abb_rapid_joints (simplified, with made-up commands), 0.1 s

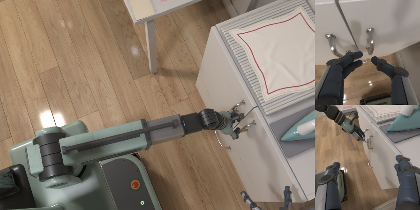R joints 22 89 151 54 -93 -2, 640 -194 857, 25 77 -58, 95 -32 -3, 126, tips 0 -75 146, 12 74 147, -12 74 147. L joints -7 80 96 5 -45 81, 694 73 726, 57 -14 -81, -23 -97 0, 19, tips 0 17 143, 12 -19 145, -12 -19 145. Torso joints 504. Camera 313 -77 2022, 9 26 -96, 92 -39 -2
T_ROB_R: MoveAbsJ [21.8,88.6,151.4,54.1,-92.6,-1.5], v10, fine, tool0;
T_ROB_R: g_MoveTo 126.1;
T_ROB_R: Set_thumb [0.0,-74.9,145.6];
T_ROB_R: Set_index [11.5,73.6,146.7];
T_ROB_R: Set_middle [-11.5,73.6,146.7];
T_ROB_L: MoveAbsJ [-7.1,80.1,96.5,5.4,-44.7,81.3], v10, fine, tool0;
T_ROB_L: g_MoveTo 19.1;
T_ROB_L: Set_thumb [0.0,17.2,143.2];
T_ROB_L: Set_index [11.5,-18.9,145.2];
T_ROB_L: Set_middle [-11.5,-18.9,145.2];
Set_torso [503.9];

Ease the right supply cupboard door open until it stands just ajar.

T_ROB_L: MoveAbsJ [-8.7,76.8,129.3,4.7,-41.2,82.5], v1500, fine, tool0;
T_ROB_L: g_MoveTo 30.9;
T_ROB_L: Set_thumb [0.0,24.8,145.5];
T_ROB_L: Set_index [11.5,-23.6,146.8];
T_ROB_L: Set_middle [-11.5,-23.6,146.8];
